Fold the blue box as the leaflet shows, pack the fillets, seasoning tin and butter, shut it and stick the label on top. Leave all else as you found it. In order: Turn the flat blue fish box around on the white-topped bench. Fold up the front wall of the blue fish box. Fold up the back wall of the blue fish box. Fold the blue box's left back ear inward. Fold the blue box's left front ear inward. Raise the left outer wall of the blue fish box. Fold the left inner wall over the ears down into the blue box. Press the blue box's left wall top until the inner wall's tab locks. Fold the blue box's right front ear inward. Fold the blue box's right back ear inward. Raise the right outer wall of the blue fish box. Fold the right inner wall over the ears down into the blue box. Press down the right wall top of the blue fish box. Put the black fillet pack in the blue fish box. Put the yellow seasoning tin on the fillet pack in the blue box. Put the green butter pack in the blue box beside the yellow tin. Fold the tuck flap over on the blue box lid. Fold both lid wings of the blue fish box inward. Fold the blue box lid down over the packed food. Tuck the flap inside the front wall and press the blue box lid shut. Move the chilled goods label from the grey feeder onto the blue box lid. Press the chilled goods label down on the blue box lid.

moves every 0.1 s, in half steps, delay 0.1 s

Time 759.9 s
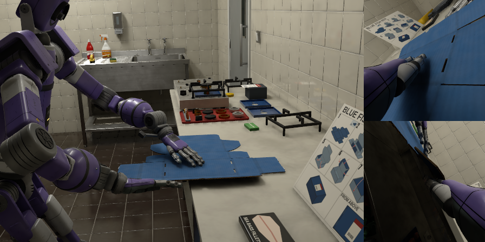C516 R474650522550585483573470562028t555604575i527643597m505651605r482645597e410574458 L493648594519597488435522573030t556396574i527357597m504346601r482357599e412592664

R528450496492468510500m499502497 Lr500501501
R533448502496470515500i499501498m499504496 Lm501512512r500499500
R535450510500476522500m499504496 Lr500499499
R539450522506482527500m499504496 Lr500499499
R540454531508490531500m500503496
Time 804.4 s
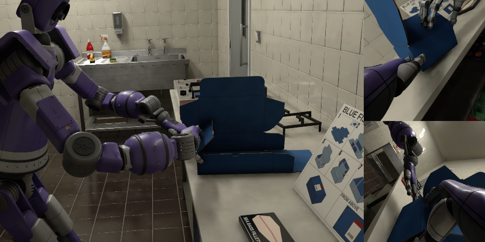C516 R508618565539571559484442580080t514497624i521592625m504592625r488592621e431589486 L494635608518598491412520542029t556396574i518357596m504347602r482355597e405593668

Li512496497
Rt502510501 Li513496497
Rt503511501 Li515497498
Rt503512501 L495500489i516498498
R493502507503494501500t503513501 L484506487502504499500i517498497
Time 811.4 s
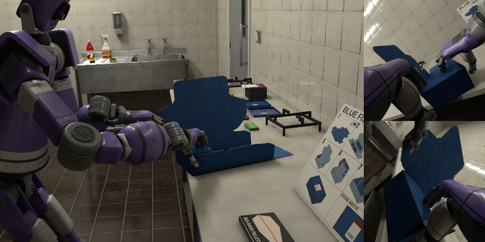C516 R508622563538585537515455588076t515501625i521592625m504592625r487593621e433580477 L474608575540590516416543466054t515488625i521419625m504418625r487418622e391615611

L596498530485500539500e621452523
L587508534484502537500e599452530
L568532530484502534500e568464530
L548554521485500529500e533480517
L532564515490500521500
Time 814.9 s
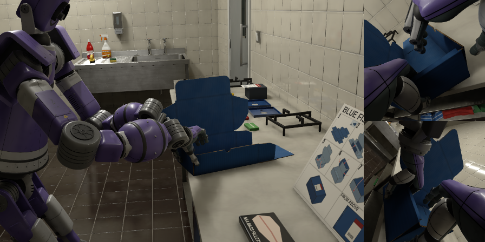C516 R508619562538585536515456588075t515501625i521592626m504592625r487593621e433579477 L495633581500600500407500462004t515460621i521441624m504440623r488437621e415607616

R498500501 Lt503479490i499517493m500506498r500503499
Lt503477490i499518493m500507498
Lt503476489i499519492m500508497r500503499
Lt503475488i499520492r500502500
Lt503473487i497521491m501509496
R502490496 L502500499t503472486m501509496r500502500
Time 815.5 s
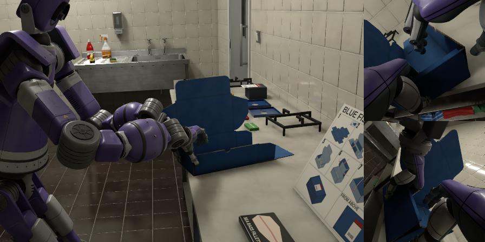C516 R508619562538585536515456588075t515501625i521592626m504592625r487593621e433579476 L495633581500600500407500462004t516460622i524442625m504441623r488440620e415607617

R505468489 L501498497t502470485i494521490r500503499
R504464485498494504500 L504498502500508500500t501468483i491520490m500509496e509496518
R497482488492482513500 L511498509500522500500e517490544
R491500494489472519500 L521500517500532500500e522484562
R491504497488468522500 L524502518500534500500t507469484e524478566
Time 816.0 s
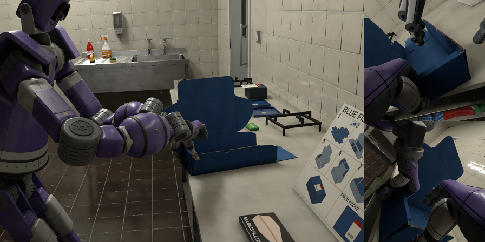C516 R508615560533587536512458590075t515501625i521592626m504592625r488593621e434576476 L496633582500600500405500469004t513460622i520443625m504441623r488440620e417606620

R491506497487468523500 L520506516500532500500e519480557
R489506495486468522500 L517508515500530500500
R491504497489474517500 L513510513498522501500
Li500523489r500501500
R500502500498498504500 L502510503
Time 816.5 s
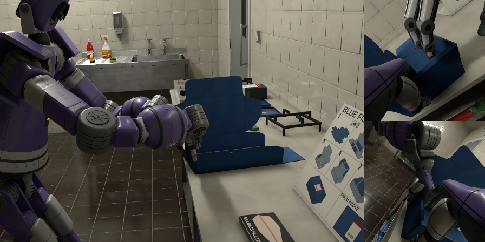C516 R504616559506595532493468595075t515501625i521592626m504592625r488593621e443572484 L501633585501600500400501495003t516460622i520442625m504443623r488443620e421602633

hold
hold
R506504501 Lt502476489i500519492m500505498
R508506502 Lt501484494i501514495m500502499r500499501
R508508502 Lt500488496i501512496m500501500r500498501
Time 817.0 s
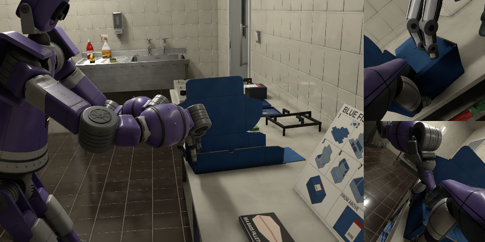C516 R504616558504595531493469595075t515501625i521592626m504592625r488593621e444572485 L501633585500600499400500496003t516461623i519442625m504443623r488444620e421602633

R506508501 Lt500492497i501510496
R504514499 Lt500493498i499509497m501500500
R503520501 Lt499494498i499508497m500499500
R501524502 Lt499495499i500507498r500499501
R501524502 Li500505498m500498501
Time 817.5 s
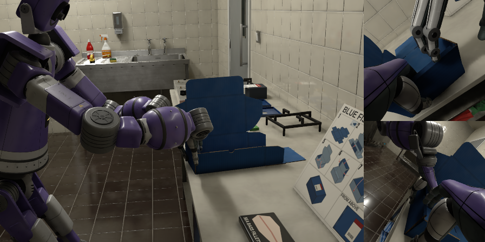C516 R505619559504595531493469595075t515501625i521592626m504592625r488593621e445573487 L502633586500600499400500496005t516463623i520442625m504443623r488442621e421602633

R500528500e501504504
R500534500 Lt499495499
R501534502i499496501 Lt499496499r500501500
Ri499493501 Lt500497499
Ri499491502
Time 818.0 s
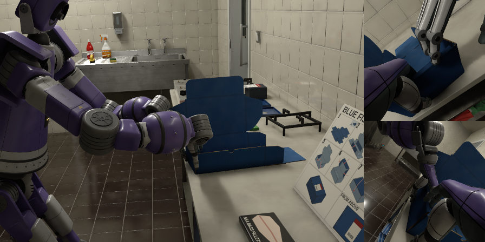C516 R506622558505594535492466594079t515501625i522598624m504593625r488593621e444575488 L502634585501600500400501496006t515462624i521441625m504441624r488441621e421602633

Ri499488502m500499500
Ri499486502
Ri498485502
R501522504i498483502 Lt499497499
R499514503i498482502
R499504503i499481502m501500500
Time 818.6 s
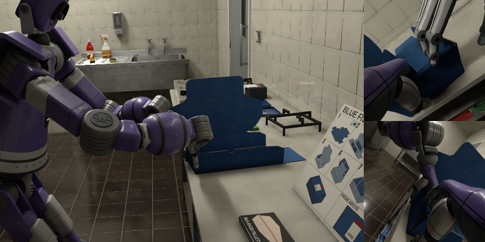C516 R505622559504593536492465593078t515501625i521598624m503591625r488593621e444575488 L502634586501600500400500496007t516463623i521441625m504441624r488442621e421602633

R501494502i499481501
R502484499i499482501
R502478496i499485500
R501478497i499493500
R500484500i500507500
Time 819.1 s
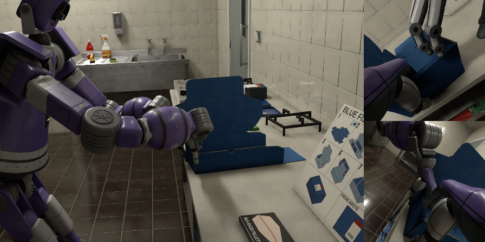C516 R506618559505595532493469595069t515501625i520578626m504591625r488593621e445573487 L502634586500600500400500496007t515463624i521442625m504441624r488442621e421602633

Ri501512500
R500500500i501512500
Ri501507499
hold
R500504500
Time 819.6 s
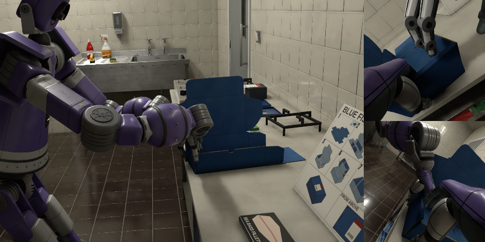C516 R505616559504595531493469595075t515501625i521591626m504591625r488593621e445572486 L502634586500600500400500496007t515463624i521442625m504441624r488442621e421602633

R497506499
R497506499
R497506499
R497514499
R500522500
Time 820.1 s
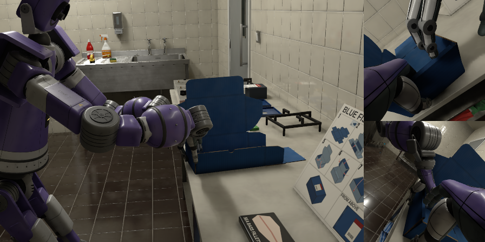C516 R505617559505595531493469595075t515501625i521592625m504591625r488593621e444572486 L502634586500600500400500496007t515463624i521442625m504441624r488442621e421602633

R500524500
R500524500
R500526500
R498530501
R499530503i499498501 Lt500496499
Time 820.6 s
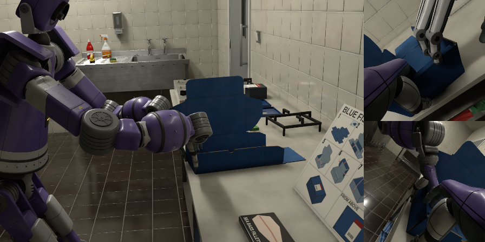C516 R505621558505594533493467594077t515501625i522594624m504593625r488593621e444574487 L502634586500600500400500495007t515463623i521441625m504441624r488442621e421602633

R498528504i499497501m500499500
Ri499496502
Ri499494502m500497501
hold
Ri500493501m501496500
R499524506i500492501
R499514506
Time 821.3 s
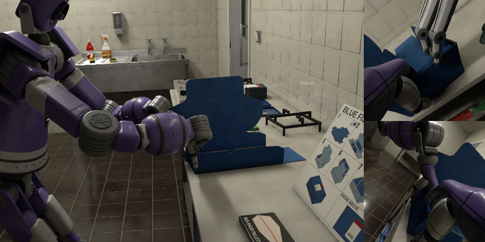C516 R505622558505593535493465593078t515501625i521595625m503593626r488593621e443575487 L501634586500600500400500495007t515463623i521441625m504441624r488442621e421602633

R499504506i500492501
R501494504i500492501m502497500 L500504500
R501486502e507480493
R500478500
R500474500
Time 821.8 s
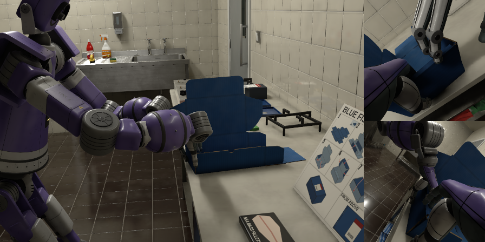C516 R505620559504595532493468595073t515501625i521588626m504590625r488593621e444574487 L502634586500600500400500495007t515463624i521442625m504441624r488442621e421602633

R500482500i500503499m499502500
R500494500i500505499
Ri500505499
hold
R500504500
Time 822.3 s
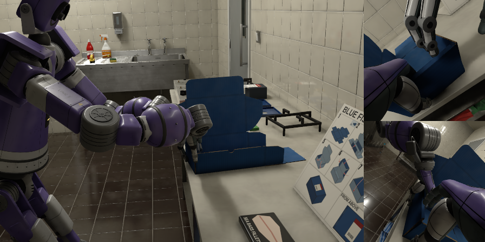C516 R505616559505595531493469595075t515501625i521591625m504591625r488593621e445572485 L502634586500600500400500495007t515463624i521442625m504441624r488442621e421602633

R500512500
R501522502
R501528502
R500528500
R500528500
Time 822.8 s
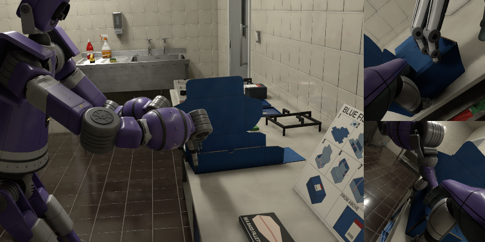C516 R505620559504595531493469595075t515501625i521592625m504592625r488593621e444573487 L502634586500600500400500495007t515463624i521442625m504441624r488442621e421602633

R500532500
R500542500
R499548503i499497501
R498546504i499494502
hold
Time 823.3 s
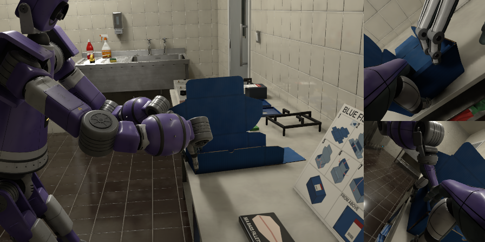C516 R505622558505593536492464593080t515501625i522599624m503594625r488593621e444575488 L501634586500600500400500495007t515462623i521441625m504441624r488442621e421602633

R498540508i498489503m501497501
Ri498486503m502496501
Ri498483503m502496501
Ri498481502m502496500
R497534507i498479502m502496500 Li500507498
R497518507i498478502
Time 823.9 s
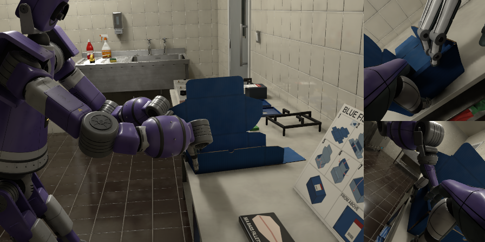C516 R505623558505592538492463592081t515501625i522601624m503593626r488593621e443576488 L501634586500600500400500495007t515462623i521441625m504441624r488442621e421602633

R499500506i498477502m503497500
R499484503i497477501
R499474498i497478500m503500500
R497476495m502501500e503476486
R493486497i499497500m500502500
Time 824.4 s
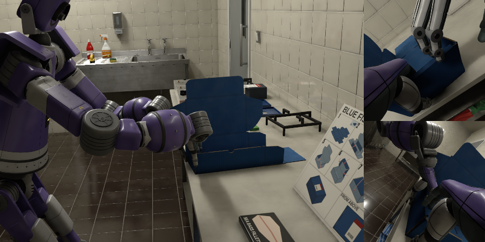C516 R505619559504594533493468594068t515501625i520580626m505589626r488593621e444574487 L502634586500600500400500495007t516463624i521442625m504441624r488442621e421602633

R494502499i501512501m499502500
R496518501i502516500m498502500
R498524501
R500524500
R500528500i500502500
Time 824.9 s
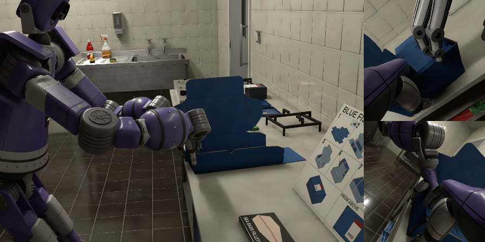C516 R504619559505595532493469595074t515501625i521589626m505591625r488593621e443573485 L502634586500600500400500495007t515463624i521442625m504441624r488442621e421602633

R500536500i500501500
R500542500
R498546501
R498544501m499497504
R498542504 L502502499500502500500
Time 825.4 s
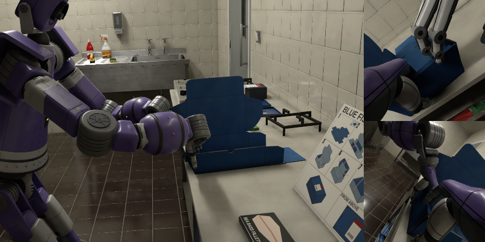C516 R504621558506593536492465593077t515501625i521592625m505595622r488593621e443575486 L501634586500600500400500495007t515462623i521441625m504441624r488442621e421602633

Rm498494506
Rm498493506
Rm498493507
Rm498492506
R499538506m498492506
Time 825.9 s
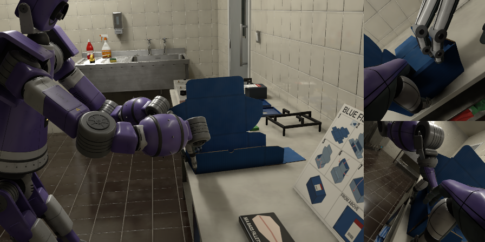C516 R504621558506592538492463593077t515501625i521592625m505595624r488593621e442576486 L501634586501600500400501496007t515462623i521440625m504441624r488442621e421602633

R499518506
R499496506m498492505
R499474506485500503500
R501460504m499495502e512468489
R503464501m500500499
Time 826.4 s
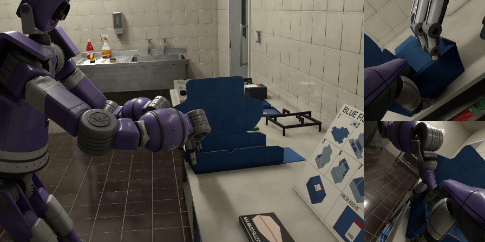C516 R504617559505594533492468594073t515501625i521592625m503587629r488593621e443574485 L502634586500600500400500496007t515463624i521442625m504441624r488442621e421602633

Rm501504497 Lt500495499
R499500498m501505496
hold
R497500492 Lt501491497i500508498m500502500r500501500
R490486459 Lt502481492i499513495m500505498r500502499
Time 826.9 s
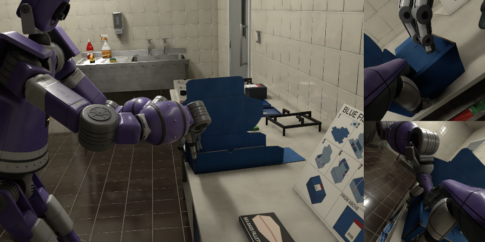C516 R504614558505595531492469595075t515501625i521592625m504591625r488593621e444571484 L502634586500600500400500496007t515463624i521442625m504441624r488442621e421602633

R479472421 Lt503470486i499520492m500508497r500504498
R473464398 Lt503471486i499520491
R471468399501502502500 Lt503471486i498521490
R474474417503514501500e447474434 Li494521490r500501500
R476484442503528501500 Lt501470485m500506497
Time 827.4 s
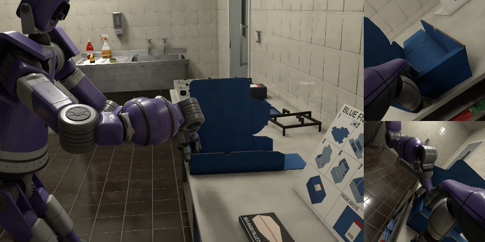C516 R498606538505595531494469595075t515501625i521592625m504592625r488593621e436567471 L502634586500600500400500496004t517462624i526444625m504443624r488443621e421602633

R479492468504536502500 Li494519491
R484500487506538501500
R488504496507538500500 Lm501507497r501505498
R488506501506538501500
R488506501504538499500
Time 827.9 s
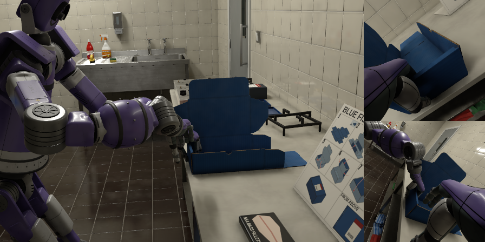C516 R494605532516593532525465590075t515501625i521592625m504592625r488593621e421562458 L502634586500600500400500496004t514461623i519443625m504443624r488443621e421602633

R488506501504538499500
R488506501504540499500
R488504501506538501500
R487504502506536501500
R488504503506534501500
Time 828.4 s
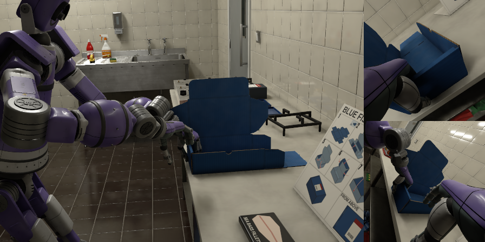C516 R491606531526592528554462575075t515501625i521592625m504592625r488593621e413556452 L502634586500600500400500496004t514461623i519443625m504443624r488443621e421602633

R488504503504532499500e476520497 Lt506472486
R489504502504536499500e471540500
R488506501504540499500e472548504
R493504500506540498500e477546508
R494502499506530498500
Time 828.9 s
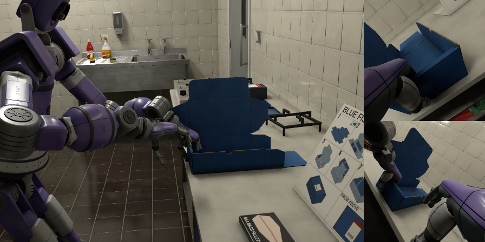C516 R488607532534591523574459553075t515501625i521592625m504592625r488593621e406561451 L502634586500600500400500496004t514461623i519443625m505443624r488443621e421602633

R499500498502516499500
hold
hold
hold
L498502501
L495502503 B502499500
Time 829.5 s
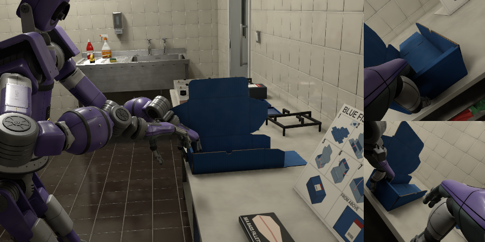C516 R488607532537591520579458545075t515501625i521592625m504592625r488593621e404566453 L502634586500600500400500496004t514461623i519443625m505443624r488444621e421602633

L491502504 B504498500
L487502506 B506497500
L486502507 B508495500
L481502510 B510494500
L478502510 B511494500
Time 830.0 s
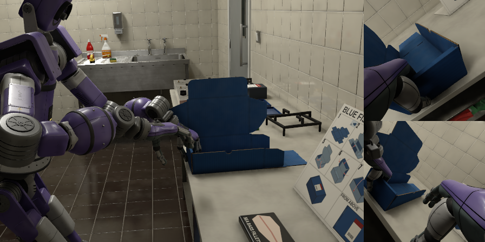C516 R491607530537591520579458545075t515501625i521592625m504592625r488593621e407566452 L501634586500600500400500496004t515461623i519443625m505443624r488444620e421603634

L474502512 B512493500
L473502513 B513493499
L471502514 B514492499
L470502513 B515492500
L471502514 B514492500
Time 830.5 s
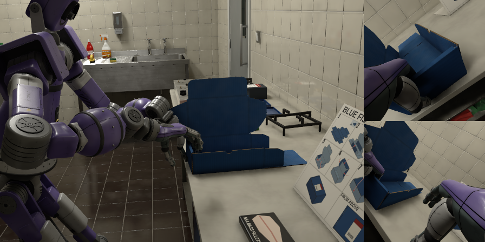C516 R498607527537591520579458544075t515501625i521592625m504592625r488593621e413566448 L501634586501600500400501496004t515461623i519443625m505443624r488444620e422605635

L471502514 B514492500
L473502513 B513493500
L474502512 B513493500
L476502511 B512494500
L481502510t505472487r500504498 B510494500
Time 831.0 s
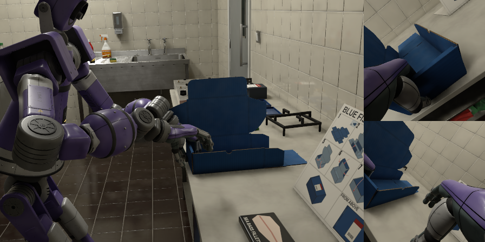C516 R505607524537591520579458544075t515501625i521592625m504592625r488593621e421566445 L501634586500600500400500496004t515461623i519443625m505443624r488444620e424606636

L484502508 B508495500
L486502507 B506496500
L491502504 B505498500
L495502503
hold
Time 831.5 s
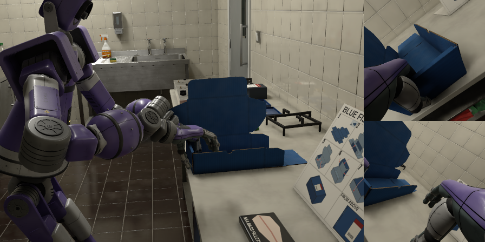C516 R509607522537591520579458544075t515501625i521592625m504592625r488593621e425566443 L501634586500600500400500496004t515462623i519443625m505443624r488445620e425607637

hold
hold
hold
hold
L500494500t505474488
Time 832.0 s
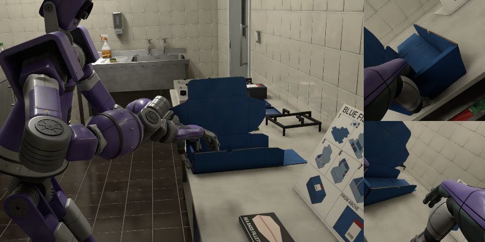C516 R509607522537591520579458544075t515501625i521592625m504592625r488593621e425566443 L501634586500600500400500496004t515462623i519443625m505443624r488445620e425607637

L497490502500502500500t504475489i501519491m500506497
L484490513500514500500
L469496525500528500500t504477490i502519492m500505498r500503499
L462500533500536500500r500502499
L463500532500536500500i501519492
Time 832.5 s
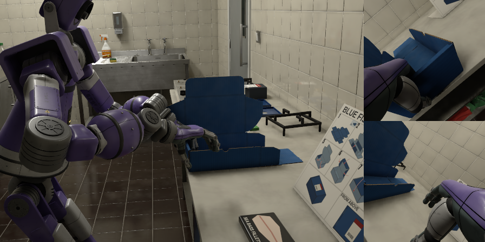C516 R509607522537591520579458545075t515501625i521592625m504592625r488593621e425566443 L497633589500600500400500509004t517462624i522443625m504444623r488447619e422605642

L471500532500538500500t498477491i495515494m500503499
L481500529500536500500t499476490i496512494
L487500530500536500500t502477491i500516493r500502499
L488500529498536501500
L492500532498538501500t501479491m500504498
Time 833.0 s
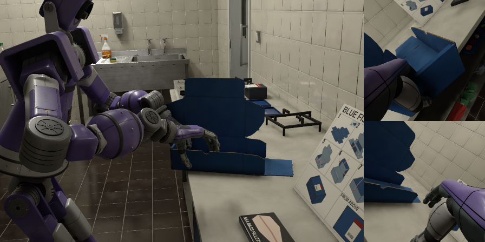C516 R509607522537591520579458544075t515501625i521592625m504592625r488593621e425566443 L491633597500600500409500541004t516461624i520442625m504444624r488446619e416597658

L497500528500536500500i500519492
L506500527500536500500t500479491r500499501
L511500524500536500500
L514500524500536500500
L515500523500538500500
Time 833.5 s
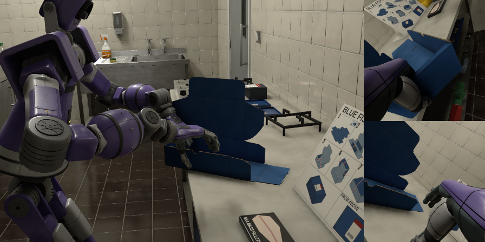C516 R509607522537591520579458544075t515501625i521592625m504592625r488593621e425566443 L492633604500600500427500568004t516461624i518442625m504444624r488445620e417588668

L517498522500538500500
L520498520500536500500
L525500517500536500500t499480491i502520491
L532500515500536500500
L535500513500538500500i500519492
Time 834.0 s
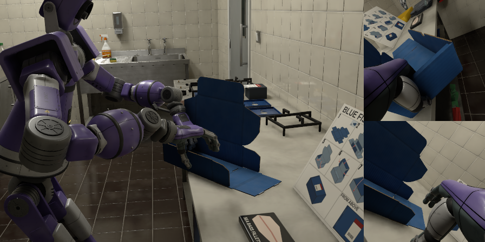C516 R509607522537591520579458545075t515501625i521592625m504592625r488593621e425566443 L497633610500600500453500588004t517462624i524442625m504444624r488445620e423583669

L534500511501538502500t497477490i494511495r500502500
L534500508500538500500t501475490i494505498r501506498
L535500506500536500500t502476490i496508496
L537500505500536500500t503477491i498512495r501506498
L537498502500536500500i499515494r501505498
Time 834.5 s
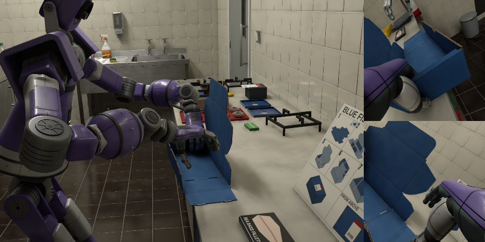C516 R509607522537591520579458545075t515501625i521592625m504592625r488593621e425566443 L506633612500600499484501599004t514462624i521443625m504443624r488443621e436583662

L536500500502536499500
L532502498502534499500
L521508498500522500500
L509512499
hold
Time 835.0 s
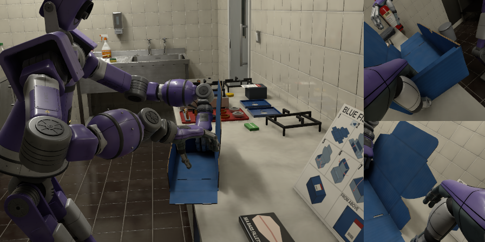C516 R509607522537591520579458544075t515501625i521592625m504592625r488593621e425566443 L514634612499600499510501599004t515463624i523444625m504444624r488444620e449580652

L500506500502500499500
hold
hold
L497506502500492500500
L495508503500486500500
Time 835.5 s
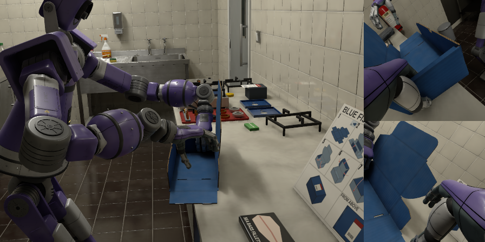C516 R509607522537591520579458545075t515501625i521592625m504592625r488593621e425566443 L514634612500600499511501599004t515463624i523444625m504444624r488445620e450580651

L492508506501482502500
L493510507501482502500
L494510506t503478491r500503499
hold
hold
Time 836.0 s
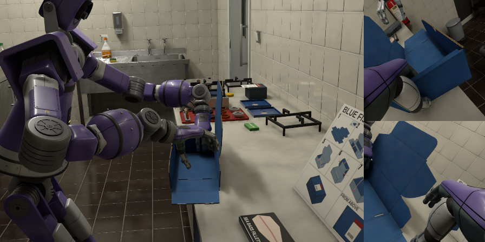C516 R509607522537591520579458544075t515501625i521592625m504592625r488593621e425566443 L513634612500600499499501600004t514463624i523444625m504443624r488443621e446582654

R491500504507506507500t500502500i500497500m500497500r500497500 Lt503483494i498511496m501503499
R481498508513510516500t500507500i500495500m500495500r500495500 L496508505t501494499i499504499m500501500r500501500
R477498508516512521500t500510500i500495500r500495500 Lt500501500i500499500m500499500r500499500
R477498508516514521500t500504500i500495500m500495500r500495500 Lt500501500i500499500r500498500
R474498508518514519500t500503500i500495500m500495500r500495500 L498506504t500502500i500498500m500498500r500498500
